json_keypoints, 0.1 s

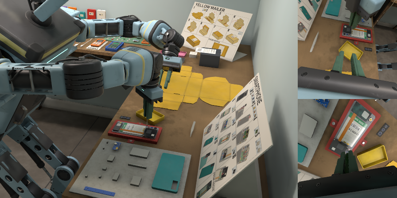R 513 17 79, 1 0 -100, -71 70 -1, 8. L 529 180 127, -4 -72 -70, -100 6 0, 20. Base. Camera 728 -940 676, -19 86 -48, 97 24 4
{"right": {"points": [512.1, 17.5, 198.7, 522.7, 7.6, 78.8, 502.9, 27.1, 78.7]}, "left": {"points": [534.0, 266.5, 210.7, 509.0, 181.7, 127.1, 549.3, 179.3, 127.2]}, "base": [0.0, 0.0, 0.000]}

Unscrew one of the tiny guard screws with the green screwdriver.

{"right": {"points": [512.1, 16.9, 198.7, 515.5, 6.8, 78.8, 510.0, 26.0, 78.7]}, "left": {"points": [534.2, 266.2, 210.7, 509.2, 181.5, 127.1, 549.5, 179.0, 127.2]}, "base": [0.0, 0.1, 0.000]}
